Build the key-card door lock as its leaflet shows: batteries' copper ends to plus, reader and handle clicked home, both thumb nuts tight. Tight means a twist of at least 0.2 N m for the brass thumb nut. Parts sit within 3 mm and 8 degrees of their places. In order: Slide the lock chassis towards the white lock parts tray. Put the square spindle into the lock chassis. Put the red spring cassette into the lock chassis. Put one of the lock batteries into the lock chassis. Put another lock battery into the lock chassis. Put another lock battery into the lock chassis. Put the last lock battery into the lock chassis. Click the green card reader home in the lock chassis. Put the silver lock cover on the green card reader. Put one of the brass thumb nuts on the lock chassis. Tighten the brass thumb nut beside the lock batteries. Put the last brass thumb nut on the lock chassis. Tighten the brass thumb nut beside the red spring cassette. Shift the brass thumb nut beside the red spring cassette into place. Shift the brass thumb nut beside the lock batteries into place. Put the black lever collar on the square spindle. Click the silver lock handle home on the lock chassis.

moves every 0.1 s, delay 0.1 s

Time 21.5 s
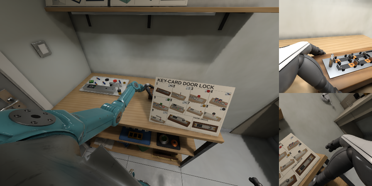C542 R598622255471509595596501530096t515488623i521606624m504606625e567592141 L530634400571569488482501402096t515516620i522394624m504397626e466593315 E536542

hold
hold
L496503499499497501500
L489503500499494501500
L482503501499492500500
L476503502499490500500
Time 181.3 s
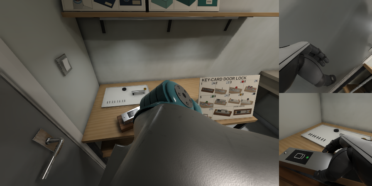C540 R508621352439574470456500590053t514512624i523581625m506581625e574589278 L472650167489518598599501511038t515480624i521426625m504426625e538595154 E424540

R500502500
R500502500
R500502499500501501500
hold
R500502500t505534492
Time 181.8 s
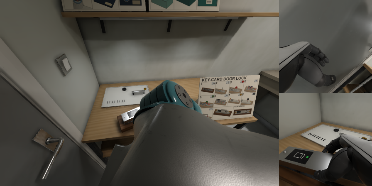C540 R508622352438573471457500590053t514513624i523581625m506581625e573589277 L472650167489518598599501511038t515480624i521426625m504426625e538595155 E424540

hold
R500502500500500501500
R500502500
R500502500
R500502500499500501500
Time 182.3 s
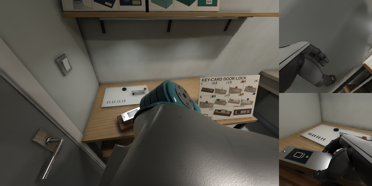C540 R508623352438572471457499590053t515512624i523581625m506581625e573590277 L472650167489518598599501511038t515480624i521426625m504426625e538595155 E424540

R500502500
R500502500500499501500
R500502500500499501500
R500502500499499501500
R500502500499499501500
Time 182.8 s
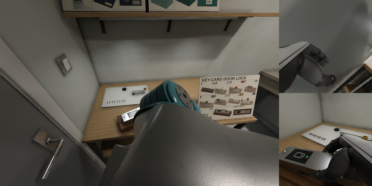C540 R509624352436571469455499589053t516512624i523581625m506581625e573590278 L472650167489517598599500511038t515480624i521426625m504426625e538595155 E424540

R500503500500499501500
R500502500500499501500
R500501500500500501500
R500501500500500501500
R500502500501500501500
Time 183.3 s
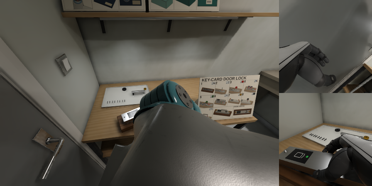C540 R509624352435569469454498589053t517512624i523581625m506580625e572591278 L472650167489517598599500511038t515480624i521426625m504426625e538595155 E424540

R500499500500500500500t501535491
R500499500
hold
hold
hold
hold
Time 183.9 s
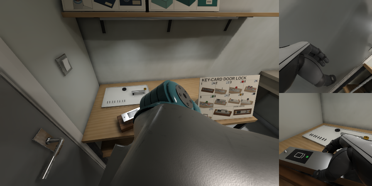C540 R509624352435570469454498589053t516512624i523581625m506581625e572591278 L472650167489518598599500511038t515480624i521426625m504426625e538595155 E424540

R500501500500502497500
R500502500500503495500
R500503500500502496500
R500499500500500501500
hold
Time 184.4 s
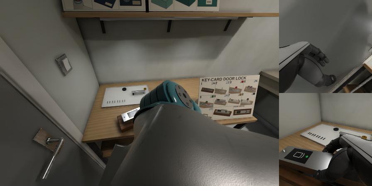C540 R509624352437572470456499590053t516512624i523581625m507581625e573590278 L472650167489517598599500511038t515480624i521426625m504426625e538595155 E424540

hold
R500500500
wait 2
R500494500
R500489500
R500491500
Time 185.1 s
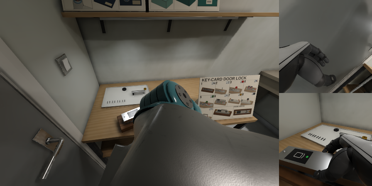C540 R509622352437571470456499590053t515513624i523581625m506581625e573589277 L472650167489518598599500511038t515480624i521426625m504426625e538595154 E424540

R500496500
hold
hold
hold
R500498499499500502500
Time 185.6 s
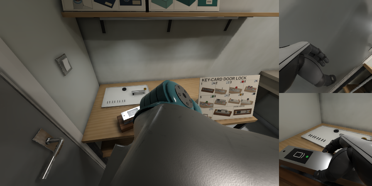C540 R509621352437571470456499590053t515513624i523581625m506581625e574589278 L472650167489518598599500511038t515480624i521426625m504426625e538595155 E424540

R501497499498501503500
R501497499
hold
hold
hold
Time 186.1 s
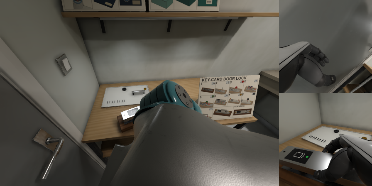C540 R509620352435569469457499590053t515513624i523581625m506581625e573589277 L472650167489518598599500511038t515480624i521426625m504426625e538595155 E424540

R500500500
R500502500500500499500e504496501
R500503500e506493501
R500504500e506493501
R501505500e503496501
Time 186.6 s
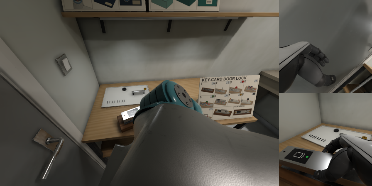C540 R509622352435570469457500590053t515513624i523581625m506581625e575587278 L472650167489517598599500511038t515480624i521426625m504426625e538595155 E424540

R501506500e501499500
R500505500
R500505500
R500505500
R500499500
